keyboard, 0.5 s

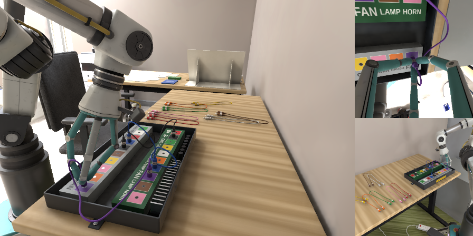R -198 287 380, -28 94 -20, -65 -34 -68, 7, tips 0 -10 198, 10 5 199, -7 5 199. Base. Camera 346, 1 36 93, 100 -2 0

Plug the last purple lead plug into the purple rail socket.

> d1 f5 w1 z4
